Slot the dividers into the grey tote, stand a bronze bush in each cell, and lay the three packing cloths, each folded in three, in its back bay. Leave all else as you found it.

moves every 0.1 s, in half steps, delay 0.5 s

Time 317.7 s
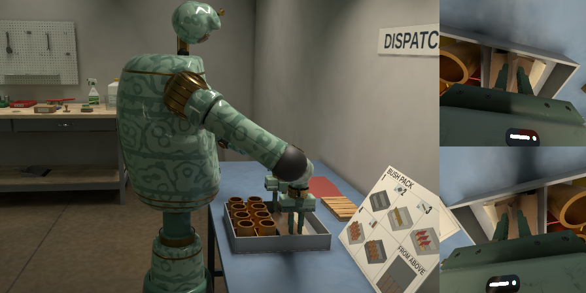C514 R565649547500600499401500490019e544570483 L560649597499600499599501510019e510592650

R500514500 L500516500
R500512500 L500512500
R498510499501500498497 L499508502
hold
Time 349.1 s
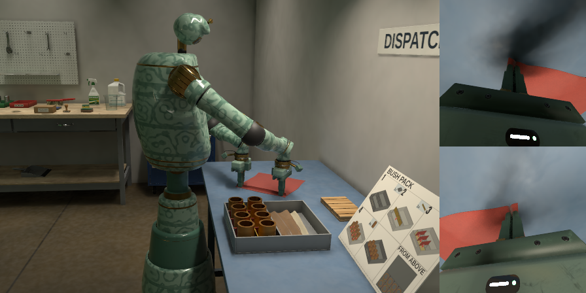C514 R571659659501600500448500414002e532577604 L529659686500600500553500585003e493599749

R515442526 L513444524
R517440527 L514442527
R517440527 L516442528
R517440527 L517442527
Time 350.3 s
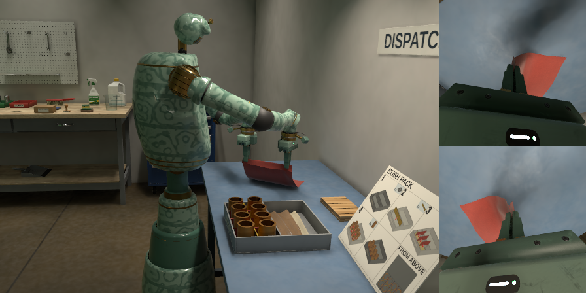C514 R578629670500600500447500415002e541564609 L535628697500600500553500585003e504586761

R501436503499512502500 L512436519500512500500e523450516
R499436502500512500500 L513438517500512500500e519454514
R497438501500514500500 L513440517501512503500e518454513
R493446496500516500500 L512446515502514501500
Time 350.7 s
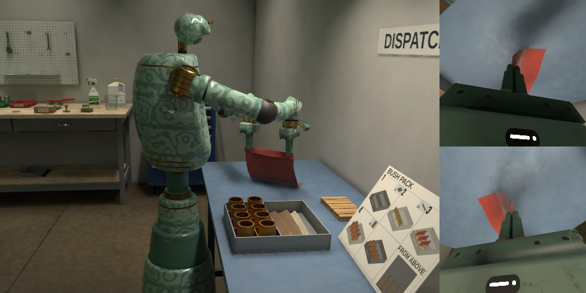C514 R580615673500600500442500419002e543557609 L538615702500600500558500582003e510578766

R491454492500516500500 L513454510500516500500
R487464487499518502500 L514464504500520500500
R483470485501520503500 L516470500500522500500e515466502
R481474481502522501500 L515474498500522500500
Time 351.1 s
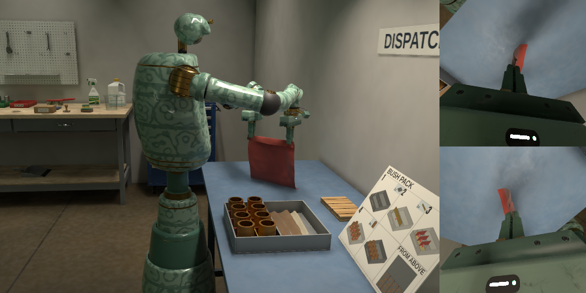C514 R580600673500600500434500425002e546546608 L541600706500600500566500575003e516564771

R479476480500524500500 L515476498500522500500
R479476480499524502500 L514476497500522500500
R479478480499522502500 L513478498500522500500e509476496
R479478480500522500500 L514478499500524500500e509476496
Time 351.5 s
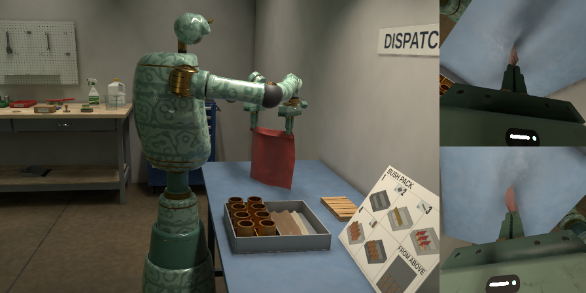C514 R577591671500600500425500434002e547540605 L544591708499600500575500566003e519557771

R479478480500522500500 L515478498500524500500e509476496
R479478480499522502500 L515478498498522499500e508472498
R479476480499522502500 L515478498499522497500
R479476480500524500500 L514478499501522498500
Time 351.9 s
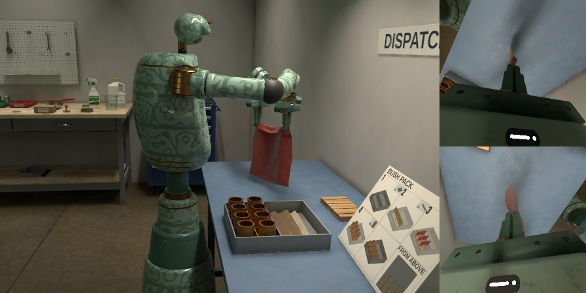C514 R574587667500600500416500446002e547536600 L547587708499600500584500555003e521554771

R479478480500524500500 L514478497500524500500
R480478479502522501500 L514478497500524500500e509476494
R479478480501522503500 L514478497500522500500e509476494
R481480481499520502500 L513480498500518500500e507476497
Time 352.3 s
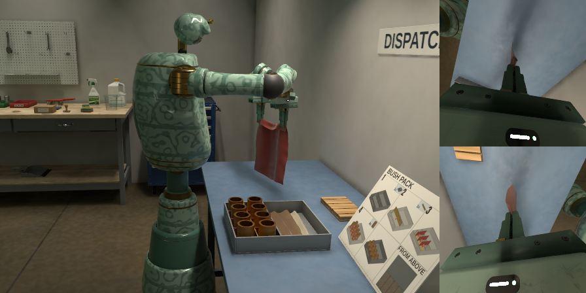C514 R569582663500600500408500460002e546532595 L551582707499600500592501540003e523548770

R483482485500516500500 L510482499500516500500
R489488491500512500500 L507488500500512500500
R491492495500508500500 L504492498500508500500e502492497
L503496499e501492498
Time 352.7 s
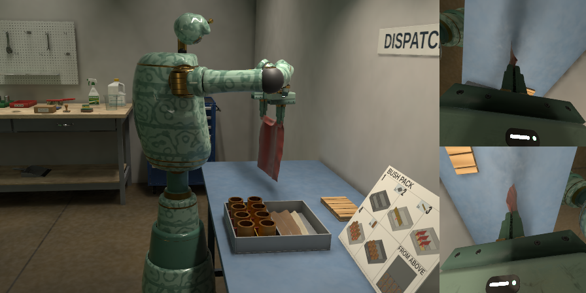C514 R565577659500600501403501477002e544526589 L554577707500600500597500523003e525544769

R498498499 Le500496500
hold
hold
hold
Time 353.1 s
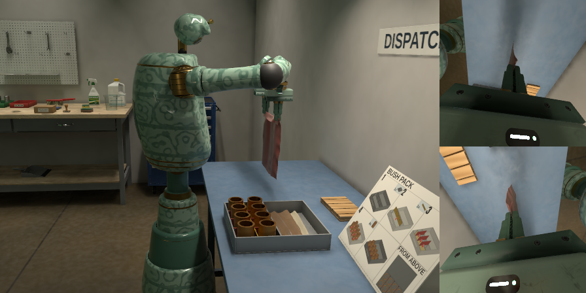C514 R562574656500600501401500489002e543523586 L556574706499600501599500512003e526540768

hold
L498498499500502500500
hold
hold
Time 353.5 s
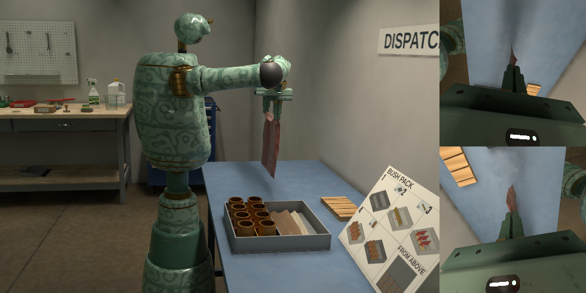C514 R562574656500600501400500490002e543522585 L557573706500600501599500510003e526539767

hold
hold
hold
hold
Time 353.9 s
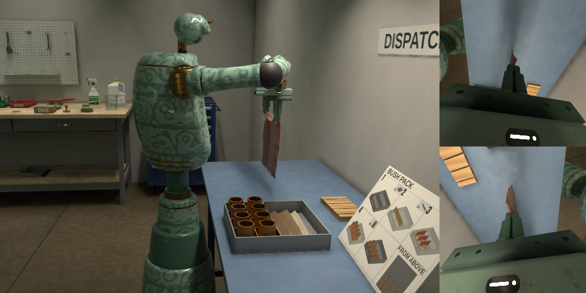C514 R562574656500600501400500490002e543522585 L557573706500600501600500510003e526539767

hold
B500496500
B500489500
L499500497 B500482500
B500476500
B500470500
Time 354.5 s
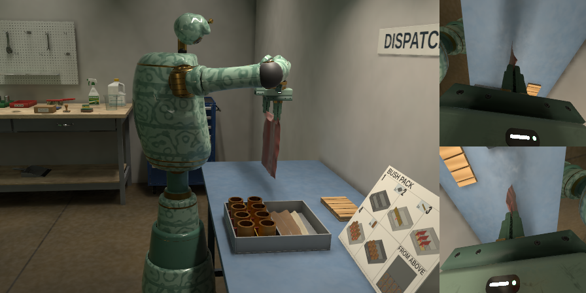C514 R562574656500600501400500490002e543522585 L557573706500600501600500510003e526539767

B500465500
B499460500
B499455500
B500450500
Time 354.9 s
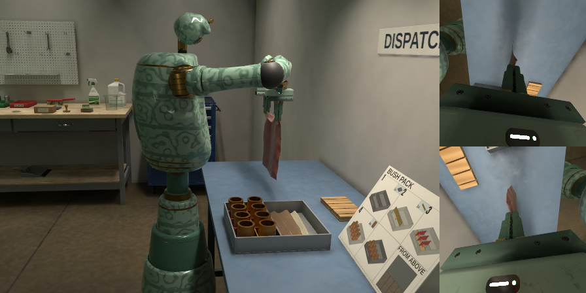C514 R562574651500600501400500490002e543522581 L557573701500600500600500510003e526539763

B500447500
B499445500
B499443500
B500441500
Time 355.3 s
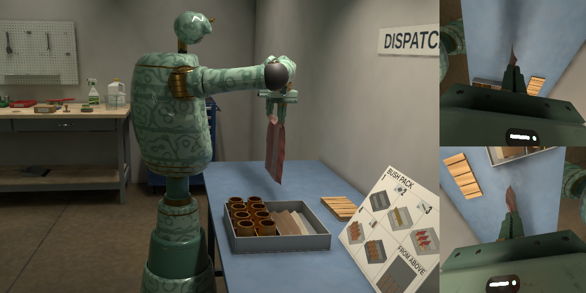C514 R564574635500600501400500490002e544522567 L559574686500600500600500510003e528539749

B500440500
B500441500
B500442500
B499444501
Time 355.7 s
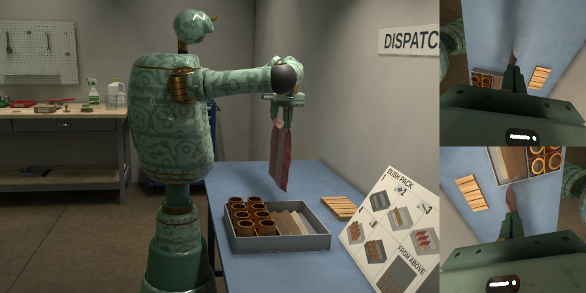C514 R566574612500600501400500490002e546522545 L561574663499600501600500510003e529539727

B499446501
B500449500
B500453500
B500458500
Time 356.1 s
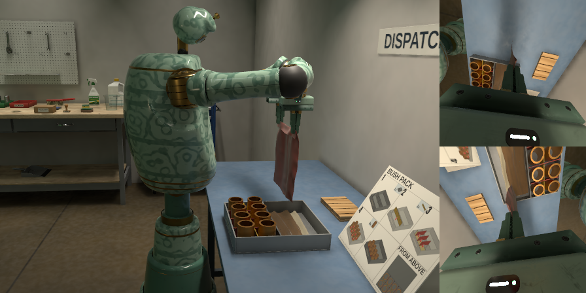C514 R568574587500600501400500490002e549522520 L563573638499600501600500510003e532539702

B500463500
B500468500
B499474500
B499481500
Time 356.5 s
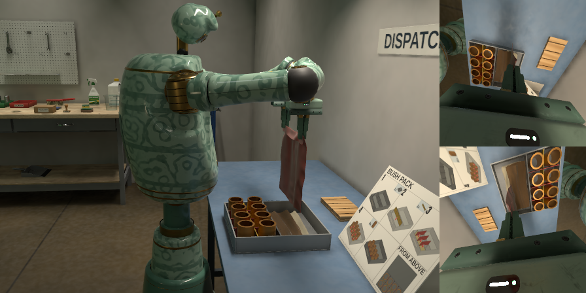C514 R570574565500600501400500490002e551522497 L565573616500600501600500510003e534539679

B500487500
B500493500
hold
hold
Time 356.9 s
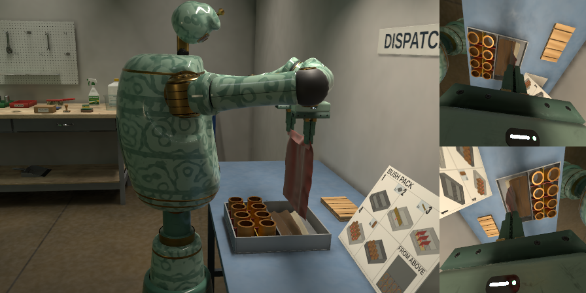C514 R572574549500600501400500490002e553522479 L567573599500600501600500510003e536539661

hold
hold
hold
hold
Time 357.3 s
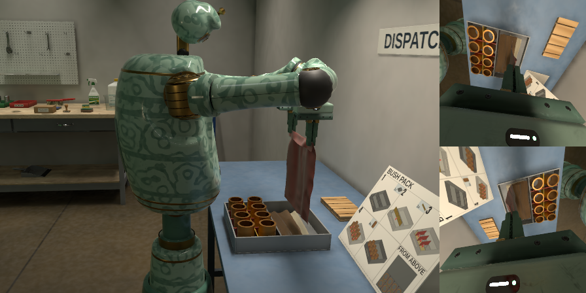C514 R572574545500600501400500490002e553522475 L567574596500600501600500510003e536539657

hold
hold
hold
hold
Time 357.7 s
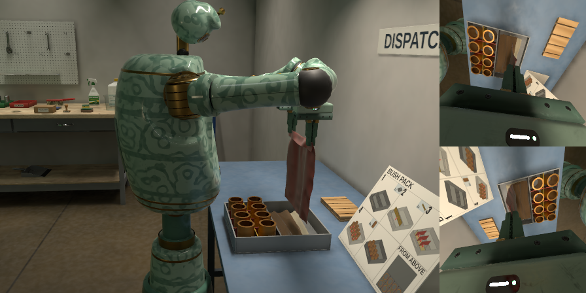C514 R572574545500600501400500490002e553522475 L567573596500600501600500510003e536539657

hold
hold
hold
R502502501 L502502501
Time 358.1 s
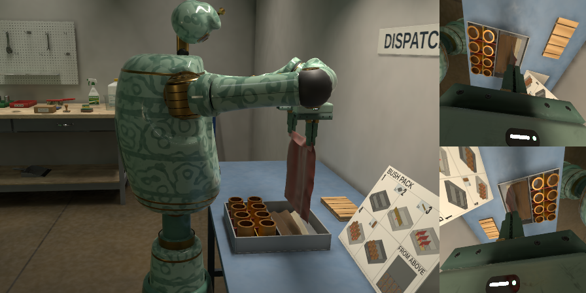C514 R572574546500600501400500490002e553522475 L567573596500600501600500510003e536539657

R505506503 L506506501
R510510504 L510510504
R516514505 L513514506
R519516507 L517518506
R519518507 L519518507
R519518507 L519518507
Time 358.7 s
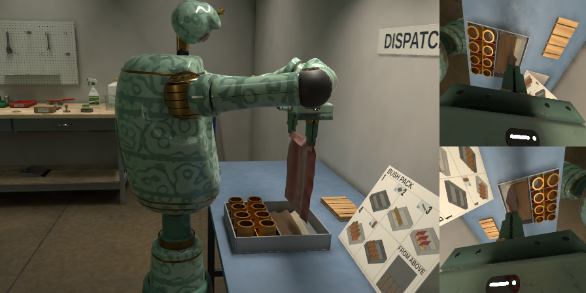C514 R572574546500600501401500490002e553522475 L567574596500600501600500510003e536540657

R519518507 L519518507498500499500
R519518507498500499500 L520520505
R519520507 L519520507
R517522506 L517520506
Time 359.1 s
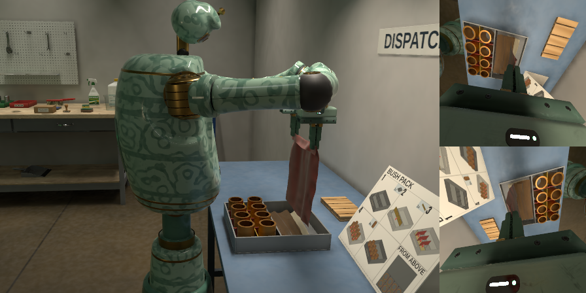C514 R576577547500600501400500490002e554525477 L571577597499600501600501510003e536542657

R514522504 L514524504
R510524504 L509526501
R506526501 L506526501e495530492
R504528500 L506526501
